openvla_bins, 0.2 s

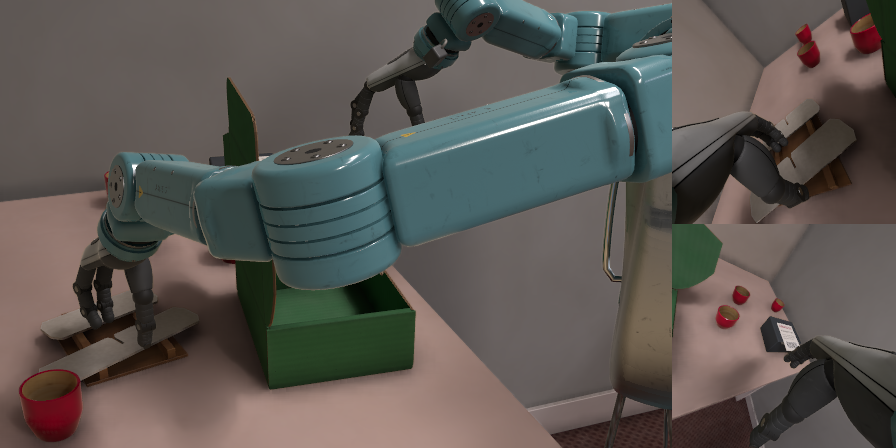R 78 -125 1221, 0 92 39, -82 -22 53, 96, tips 15 -12 123, 21 106 124, 4 106 125. L -244 115 960, 2 92 38, 75 24 -62, 63, tips 15 -8 124, 21 -86 125, 4 -86 125. Base. Camera 525, 0 -92 -39

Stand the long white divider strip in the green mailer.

128 128 128 128 128 128 255 128 128 128 128 128 128 128 128 128 129 134 130 128 128 128 169 128 128 128 128 128 128 128 128 128 128 128 128
